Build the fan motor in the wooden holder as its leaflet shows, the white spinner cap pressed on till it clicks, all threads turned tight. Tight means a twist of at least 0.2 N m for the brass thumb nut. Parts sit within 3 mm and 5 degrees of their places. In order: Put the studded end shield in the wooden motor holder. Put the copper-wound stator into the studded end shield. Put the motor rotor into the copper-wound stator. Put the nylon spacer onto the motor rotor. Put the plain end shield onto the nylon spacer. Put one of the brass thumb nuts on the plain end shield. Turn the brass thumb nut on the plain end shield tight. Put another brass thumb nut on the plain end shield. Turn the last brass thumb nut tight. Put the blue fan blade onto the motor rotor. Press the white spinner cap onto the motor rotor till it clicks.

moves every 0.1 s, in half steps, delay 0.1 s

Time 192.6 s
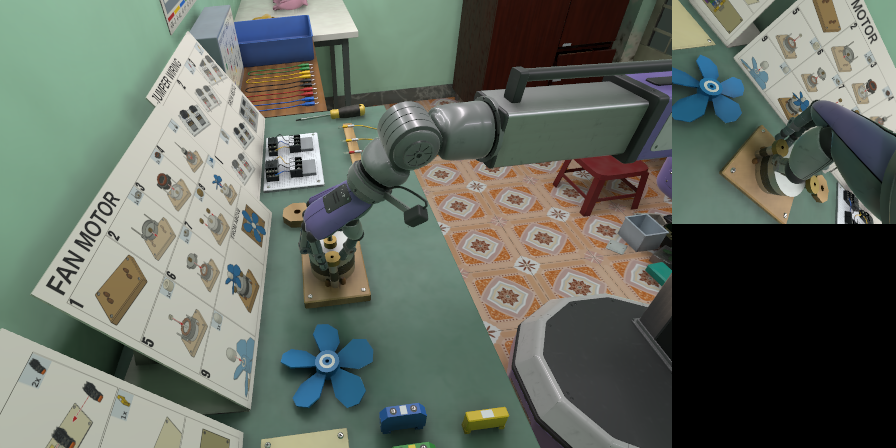C541 R491614362499599516401501489017t513531621i523564623m506563622r492530574l483531566e543566367

R496496500502614502500i499491498r500499496l501499496
R496496500502616500500t506515495i499492498r500499496l501500497
R496496500504590500500t503508498i499496499m500498499r500500499l500500499
R498496500504544500500t501500500i499500500m500501500r500501502l500500502
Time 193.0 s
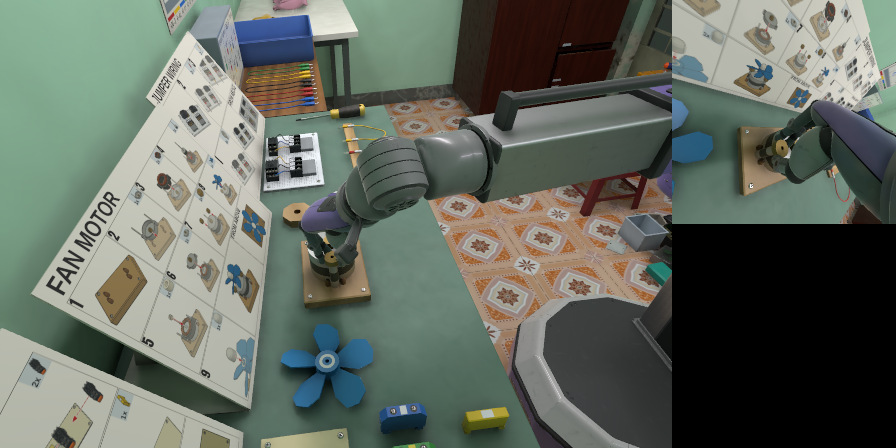C541 R491614362511599512423501564017t512531622i524563623m506563622r492529570l484530560e533565350

R500496498502488498500t501500500i500501500
R502494498500434498500t501500500i500501500
R506494500500400500500t501500500i500501500m500501500
R508496502500388500500t501499500i500502500
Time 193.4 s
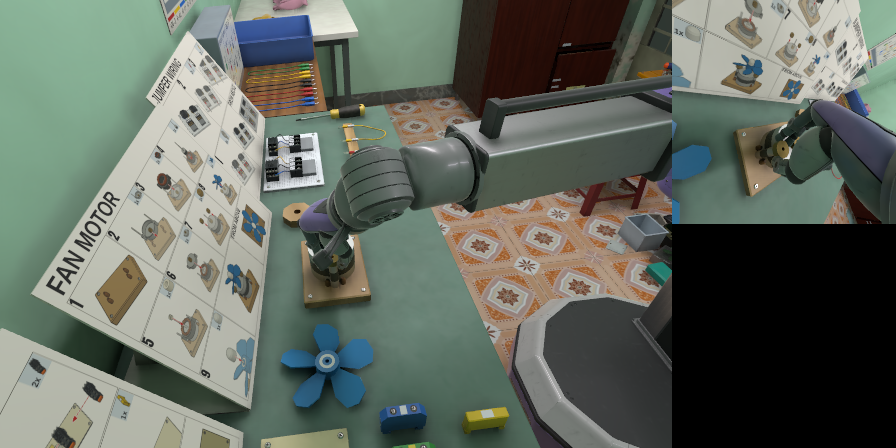C541 R491614362511598513423500564021t512529622i523564623m506565622r492530572l484530562e533565349

R506498504498388500500t500495499i500505500m500504499l500500501
R504498504498388500500t501495499i500506500m500506500r500500503l499501504
R504496506498388502500t502497500i500504500r500501503l499501505
R504496506498388502500m500502501
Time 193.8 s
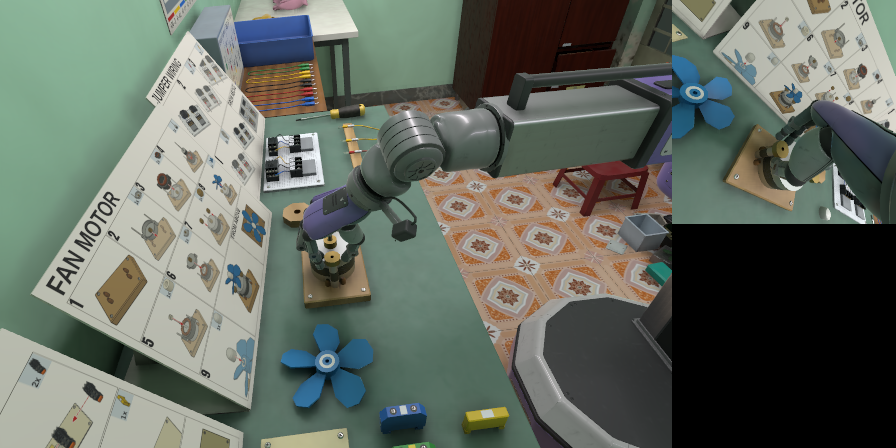C541 R491614362499598518401501489028t513525621i523568623m506569622r492530573l483530563e543565366

R504498506496386500500i500498500m500501501r499501504l499502506
R504500506496388498500t501506499i500496499m500499500r499501502l500501504
R502500506496410500500t500502500i500499500r499501502l500501503
R500498504496452500500t500501500i500499500
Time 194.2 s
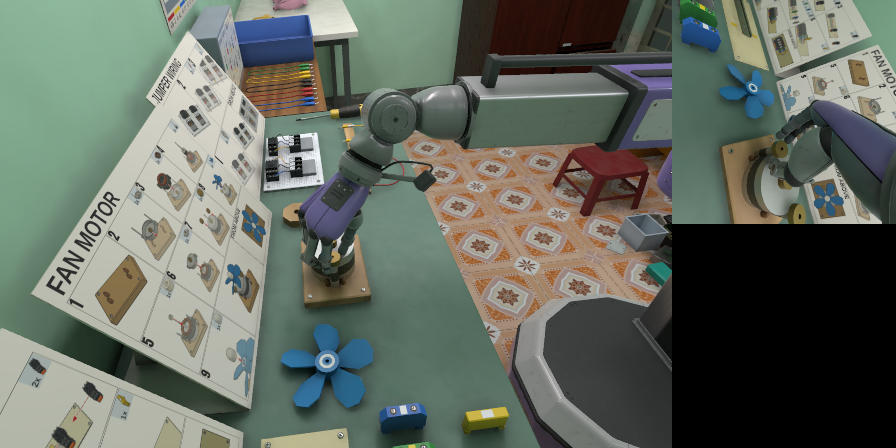C541 R492614362487598512438501421030t515525622i523568623m506571623r491531578l482532569e537565383

Rt501505499i500498500m500497500r500499498l501500500
Rt501511497i499494499m500494499r501499496l501500497
Rt500499501i500501500m500499501r500499500l500501501
Ri501500500r500500501
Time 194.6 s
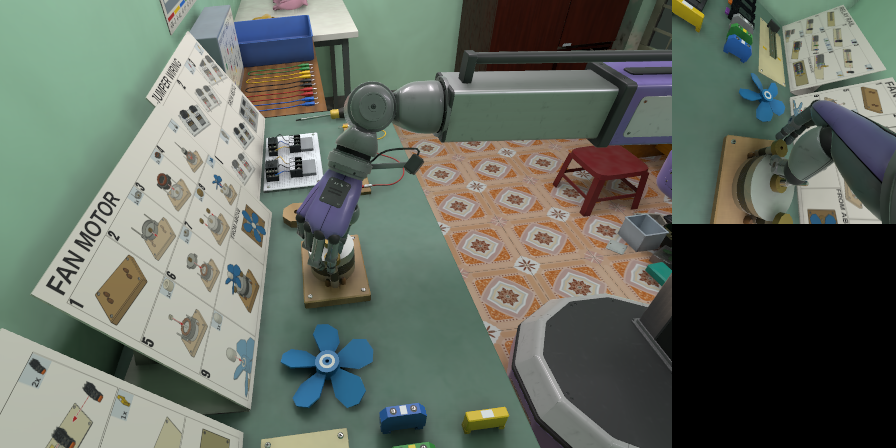C541 R491614362484598508456500410023t515529621i523566623m506568622r491531577l482532569e533565387

Rm500499501
Rt500498500m500495500
hold
Rt500503500i499500500m500499500
